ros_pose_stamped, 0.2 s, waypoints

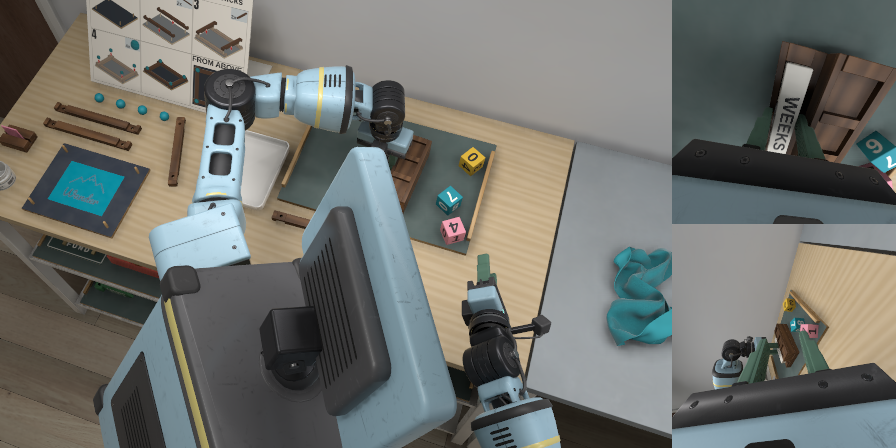R 528 111 184, 45 83 -34, 23 -47 -85, 42. L 479 481 47, 0 0 -100, 72 -69 0, 32. Base. Camera 112 -260 1295, 15 45 -88, 94 -35 -2
right_pose: {position: {x: 0.5276, y: 0.1110, z: 0.1841}, orientation: {x: -0.819, y: 0.024, z: -0.258, w: 0.512}}
right_gripper: {position: 0.0420}
left_pose: {position: {x: 0.4786, y: 0.4810, z: 0.0465}, orientation: {x: 0.919, y: 0.394, z: -0.001, w: 0.001}}
left_gripper: {position: 0.0318}
base: {forward: 0.0000, left: 0.0000, turn_left: 0.000}

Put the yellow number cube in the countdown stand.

right_pose: {position: {x: 0.5275, y: 0.1107, z: 0.1841}, orientation: {x: -0.819, y: 0.024, z: -0.259, w: 0.512}}
left_pose: {position: {x: 0.4786, y: 0.4810, z: 0.0525}, orientation: {x: 0.919, y: 0.394, z: -0.001, w: 0.001}}
base: {forward: -0.0001, left: 0.0001, turn_left: 0.000}
